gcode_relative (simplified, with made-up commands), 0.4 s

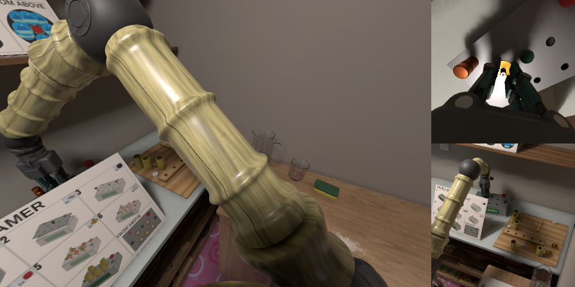R 772 169 114, 0 0 -100, -26 -97 0, 20. Base. Camera 121 -53 572, 66 -50 -56, -60 -80 0

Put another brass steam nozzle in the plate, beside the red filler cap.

G91 G1 X0.2 Y-1.2 Z15.7 A0.0 B0.0 C0.0 S20.0
